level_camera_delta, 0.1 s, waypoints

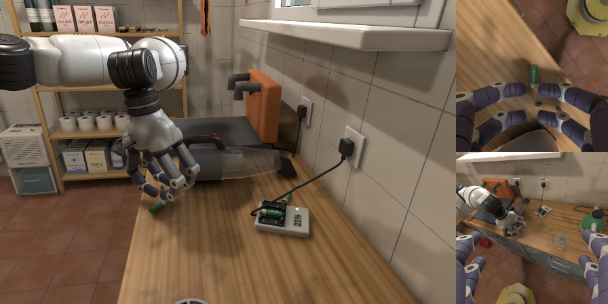R -348 6 282, 57 63 53, 56 18 -81, 202, tips 29 -117 235, 29 116 235, -29 116 235, -29 -116 235. L -161 445 668, 16 99 0, -83 13 54, 19, tips 29 22 211, 29 -22 210, -29 -23 211, -29 23 210. Camera 476, 1 43 90, 100 -1 0

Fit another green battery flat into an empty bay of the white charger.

R500500500r500500500 L500511499500500498499t500500501i500500500m500500500r500500500
